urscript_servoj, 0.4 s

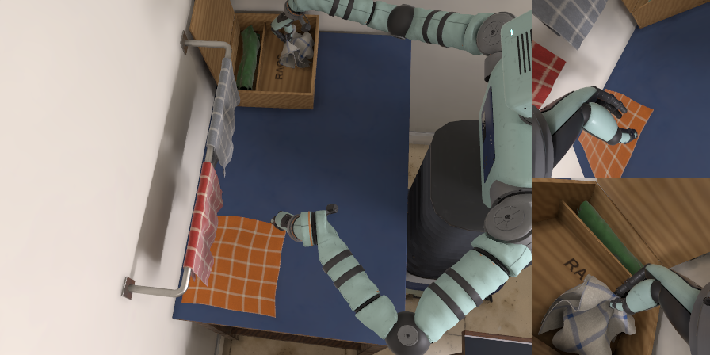R joints 51 40 0 57 64 -93 21, 632 -430 77, -18 -2 -98, 98 0 -18, 0, tips 12 31 105, 17 42 105, 3 42 105. L joints 62 63 -54 104 84 -73 50, 548 207 121, -8 4 -100, -90 42 9, 31, tips 13 -17 105, 18 -61 105, 3 -61 105. Torso joints 227. Base. Camera 453 565 1364, 13 -37 -92, -99 -12 -9
servoj([0.8893, 0.7002, -0.0042, 1.0008, 1.1200, -1.6190, 0.3725]) # right
rq_move(255) # right
set_thumb([0.012, 0.031, 0.105]) # right
set_index([0.017, 0.042, 0.105]) # right
set_middle([0.003, 0.042, 0.105]) # right
servoj([1.0847, 1.1074, -0.9383, 1.8078, 1.4693, -1.2666, 0.8713]) # left
rq_move(157) # left
set_thumb([0.013, -0.017, 0.105]) # left
set_index([0.018, -0.061, 0.105]) # left
set_middle([0.003, -0.061, 0.105]) # left
set_torso([0.227])
set_base([0.000, 0.000, 0.0000])

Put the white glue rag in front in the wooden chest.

servoj([0.9336, 0.6752, -0.0308, 0.8698, 1.0566, -1.4774, 0.2782]) # right
set_thumb([0.014, 0.048, 0.099]) # right
set_index([0.016, 0.030, 0.100]) # right
set_middle([0.004, 0.036, 0.102]) # right
set_index([0.018, -0.061, 0.106]) # left
set_base([0.000, 0.000, 0.0001])
